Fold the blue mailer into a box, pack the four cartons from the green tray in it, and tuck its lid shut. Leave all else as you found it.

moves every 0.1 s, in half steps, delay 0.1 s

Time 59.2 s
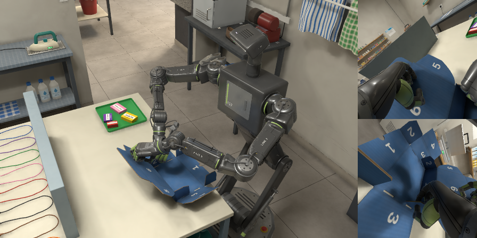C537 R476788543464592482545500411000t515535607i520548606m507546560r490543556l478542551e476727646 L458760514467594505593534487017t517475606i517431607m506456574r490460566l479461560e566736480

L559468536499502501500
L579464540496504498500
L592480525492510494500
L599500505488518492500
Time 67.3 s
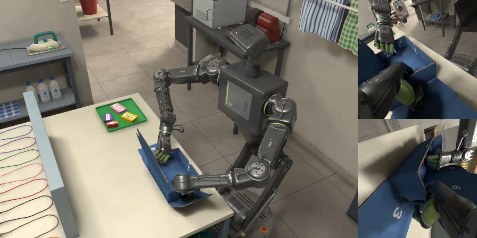C537 R475790546441576472542499409000t515535607i520549605m507546561r490543556l478542551e481735653 L511795500517598505528500404000t521463605i519449607m506455561r490457556l478458550e579735471

R501508501487498530500t504512494 L503514500497500511500
R503508500487506530500
R504508496488512529500 L506510500
R505508493492518524500
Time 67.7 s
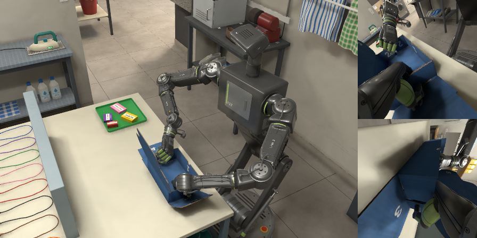C537 R474790545425558468539500408000t516535607i520549605m506546561r490543556l478542551e486744655 L511796500513599504528500404000t521463605i519449608m506455561r490457556l478458550e580736470

R506508492493522519500
R505508493495518515500
R504508496497510511500 Lt499492496i502507496
L506506500t499497499i500503499m500500501
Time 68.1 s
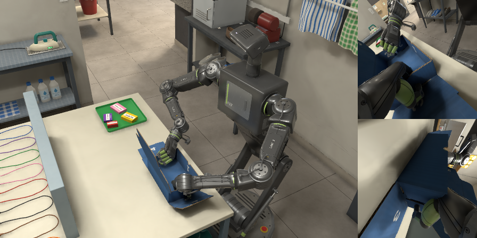C537 R475789544417550475529499404000t516535607i520549605m506546562r490543556l478542551e489751652 L510797500513599504528500404000t521463605i522448608m506455561r490457556l478458550e580736470

L507502502t500501500i499499500m500499500
R504510502 L507496499500500503500t500504501i497498500m500500499
L506490500498500504500t500506502i499495500m500501500
L504482502498500507500t497518501i497479499m500502505r500502504l500502504
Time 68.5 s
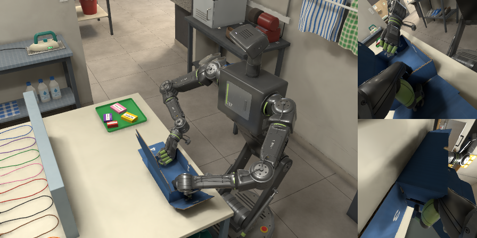C537 R475789544417550474529499404000t516535607i520549605m506546562r490543556l478542551e489751652 L511796500512599503528500404000t521466606i519446608m506455561r490457556l478458550e581736469

L503472500498500510500t495522506i496472505m500502510r500501504l500501503
L504458499498498510500t497522514i497468516m501501509r500502507l501502506
Rt502512494 L506442495498494510500t497528516i498466515m501500511l500501503
L511422482498490510500t499525510i500476508m500500509r500500504
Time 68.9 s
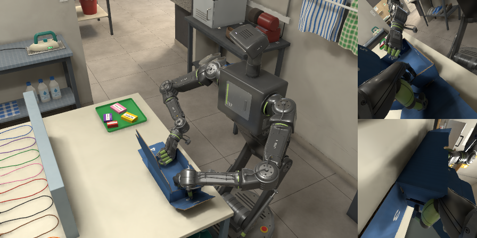C537 R475789544417550474529499404000t516535607i520549605m506546562r490543556l478542551e489751652 L512786499504600502531500405055t517499623i515401625m507457574r490460563l478461556e586732466

L516412464501488513500t499518503m500499505r500500502l500500502e545460473
L522426437507488510500t499507500i501497500m500500499r500500502e548466476
L525446414509490508500t499504500m500500497
L528456402512492505500r500500502l501500502
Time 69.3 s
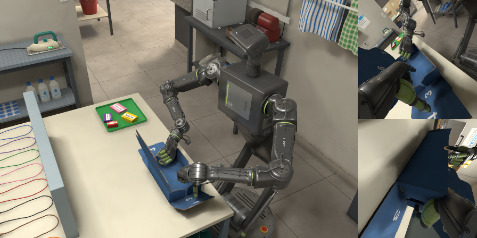C537 R475789544417550475529499404000t516535607i520549605m506546562r490543556l478542551e489751652 L515772487497600505538506408070t516511623i516395624m506457575r490459565l478461558e596726461

L530458401512492505500
L529460404512492505500
L531466403512492505500
L535492404512494505500e500492497
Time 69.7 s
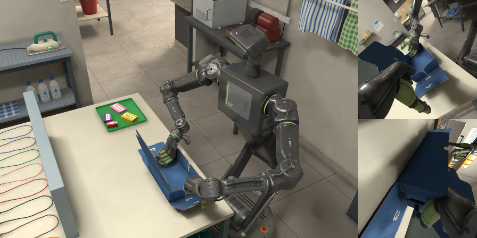C537 R475789544417550475529499404000t516535607i520549605m506546562r490543556l478542551e489751652 L522763463492598516543518412071t516512623i516396624m506457575r490459566l479461559e601724460

L539520409512496505500
L535528425510498505500
L528526448508500503500
L516516473
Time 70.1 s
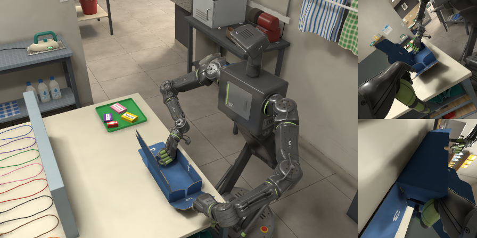C537 R475789544417550474529499404000t516535607i520549605m506546562r490543556l478542551e489751652 L529768449488597523543526414071t516512623i516396624m506457575r490459566l479461559e599725460

R503510503500504506500
hold
hold
Rt501512493
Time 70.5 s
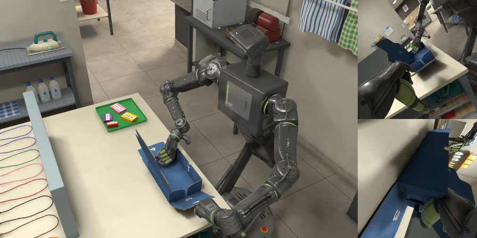C537 R475789544417550475529500404000t515535607i520549605m506546562r490543556l478542551e489752652 L529769448489597523543526414071t516512623i516396624m506457575r490459566l479461559e598725461

hold
hold
L503498503
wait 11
Li501498499m500500506r500501502
Li503498500m499492527r500502516l501503508
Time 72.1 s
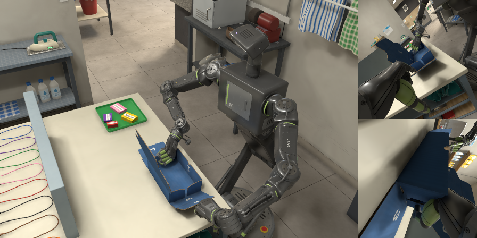C537 R475789544417550475529500404000t515535607i520549605m506546562r490543556l478542551e489752652 L529769448489597523543526414071t516512623i516397625m506457576r490460567l479461559e599725460

Li504498499m498466545r498483544l500497531
Li504497499m498444542r496447552l496470547
Lm499451523r497433536l491442537
Lm499467505r500456512l493443514
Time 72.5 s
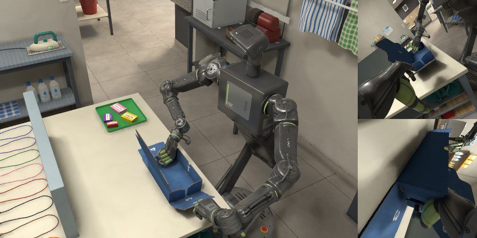C537 R475789544417550475529500404000t515535607i520549605m506546562r490543556l478542551e489752652 L529769448489597523543526414096t516512623i521394624m504404626r487406623l473421610e599725461

Lm500486499r501481499l497465496
Lm500493499r500492499l500486494
Lm500497500r500493499l500492496
hold
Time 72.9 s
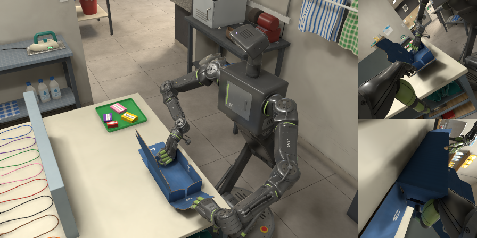C537 R475789544417550475529500404000t515535607i520549605m506546562r490543556l478542551e489752652 L529769448489597523543526414096t515513623i521394624m504394625r487394622l472398603e599725461

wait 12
Rt500512493
hold
hold
hold
hold
hold
hold
hold
Rt501514492i502490494 L507542510515498508500t500491502i500509502m500506500r500505500l500503502
Rt501516490i502488493 L509582522529498514500t500489502i500510502m500511500r500511500l501508504
Rt502517490i503488492 L500586533534498517500t500490501m500512500r500512500l501509504
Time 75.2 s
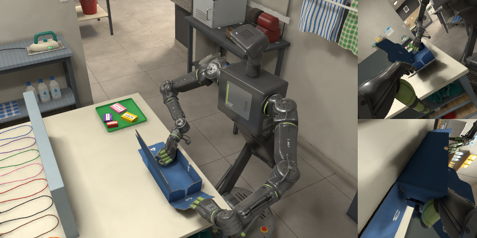C537 R475789544417550475529500404000t515535607i520549605m506546562r490543556l478542551e489752652 L530775450485594530543534416096t515508624i521399625m504397625r488396622l472397603e597732462

L485560540533498519500t499494500i500505500m500509500r500512500l501508504
Rt501517489 L479526546532500517500t499495500i500504500m500505500r500505500l500506503
L478494547533500516500t500494500i500509500m500505500r500505500l500507503
L476472551530500516500t500494500i500504500m500505500r500505500l500504501
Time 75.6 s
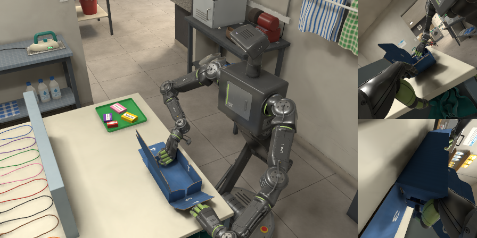C537 R475789544417550475528500404000t515535607i520549606m506546562r490543556l478542551e489752651 L526785459473581553537559428077t515499624i521407626m504408625r488408622l472407608e590741468

L473462557525500513500t500495500i500508500m500505500l500505501
L474460558514500506500t500495500i500503500m500505500r500505500l500503500
L473460559t500495500i500504500m500505500r500504500l499501499
L473470559501500501500t500499500i500499500m500501500l499499499
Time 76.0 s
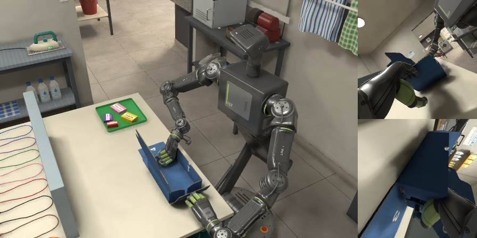C537 R475789544417550475528500404000t515535607i520549606m506546562r490543556l478542551e489752651 L520778471467570564532572438063t515493624i521414626m504414625r488414622l473417611e597745468

L471482561t500491500i500504500m500502500l499497498
L473496557t501481498i500510499m500504499l499497498
L474502552t500501500i500501500m500499500r500499500l499495498
L476500548507500505500t500507500l499495498
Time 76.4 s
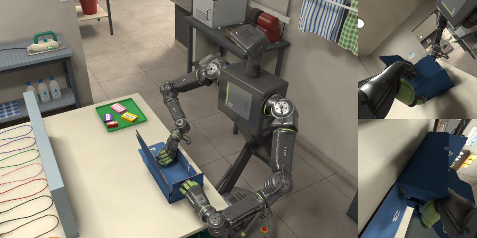C537 R475789544417550475528500404000t515535607i520549606m506546562r490543556l478542551e489752651 L514775483467569564532572439045t515480624i521421625m504419625r488416622l473418611e598748469

L476496545511500506500m500496501l500498499
L476496548501500501500t500506500i501495499r500498500l499495498
L476500551489500494500i501495499
L481506544477500489500i501495500r500499500
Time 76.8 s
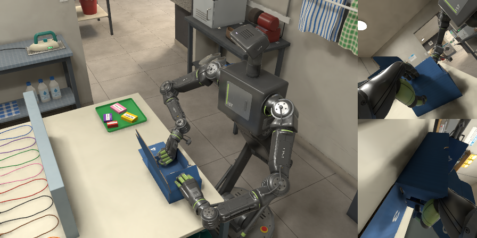C537 R475789544417550476528500404000t515535607i520549606m506546562r490543556l478542551e489752651 L508775494467569565532573439061t515491624i521415625m504417625r488414622l473417611e597751471

L485510535470498487500i500499500
L490510522465496488500i500501500
L493512517465494491500t500498500m500499500r500501500l499498499
L496510514465492497500i500502500l499497499
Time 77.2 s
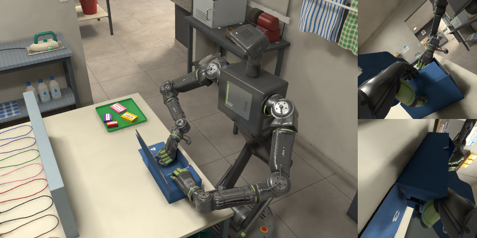C537 R475789544417550476528500404000t515535607i520549606m506546562r490543556l478542551e489752651 L505777499472583548538555426062t515492624i521414625m504415625r488414622l473416611e598747469

L499512511464490502500t500499500r500504500l499499499
L500512508464490505500t500491500i499505500m500502500r500506500l499502498
R500510503498500507500 L498512507464492505500
R501508501497498511500 L498510504464494508500r500504500l500502498
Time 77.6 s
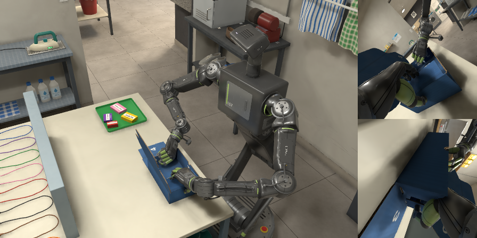C537 R475789544417550476528500404000t515535607i520549606m506546562r490543556l478542551e489752651 L505780499468592522543535417059t515490624i521416625m504416625r488419622l473419611e602743466

R503508500496498514500 L497512503463494509500t500493500i500505500m500502500r500503500l500501499
R503508500 L497514500464494511500t500492499i500506500m500503500
R503510503498500510500 L497512500467496514500t500494499r500503500l500502500
L499510496468496518500t500494499i500505500m500503500r500503500l500503500
